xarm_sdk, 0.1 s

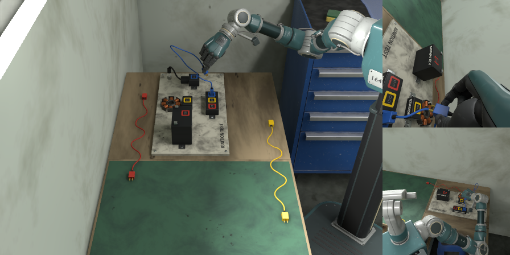R 267 -588 162, 36 -35 -86, 89 40 21, 7, tips 16 31 124, 16 60 126, 7 45 62, -10 43 56, -22 42 51. Base. Camera 1327 398 1096, -54 -54 -65, -71 71 -1
arm.set_servo_cartesian([267.1, -588.1, 161.5, 166.1, 27.1, 107.6])
arm.set_gripper_position(59)
arm.move_thumb(15.9, 30.7, 124.3)
arm.move_index(15.5, 59.5, 125.7)
arm.move_middle(6.7, 45.2, 62.3)
arm.move_ring(-10.1, 43.3, 55.8)
arm.move_little(-21.9, 41.5, 50.8)
base.move(0.0, 0.0, 0.0)

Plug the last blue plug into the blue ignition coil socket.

arm.set_servo_cartesian([246.7, -631.9, 155.1, 168.0, 35.5, 113.2])
arm.set_gripper_position(0)
arm.move_thumb(16.9, 42.8, 120.7)
arm.move_index(17.1, 47.7, 121.9)
arm.move_middle(6.6, 45.2, 63.0)
arm.move_ring(-10.2, 43.6, 55.6)
arm.move_little(-21.5, 41.5, 50.8)
base.move(0.2, 0.1, 0.0)
